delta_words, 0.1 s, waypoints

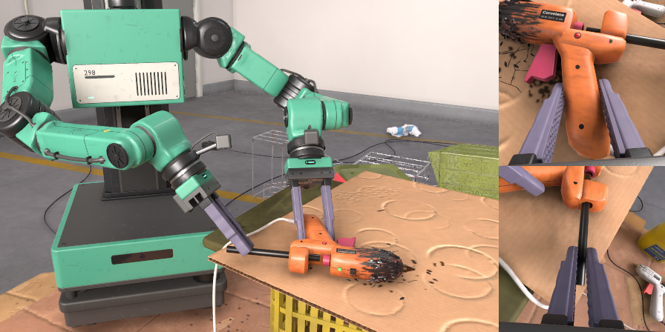R -9 363 665, 62 74 -27, -20 -18 -96, 9. L 114 371 714, 6 78 -63, -100 0 -9, 39. Camera 752, 0 32 95, 100 0 0

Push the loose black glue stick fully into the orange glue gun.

R left 11 away 3 tipaway 0 close 9 L right 0 tipaway 0 open 13
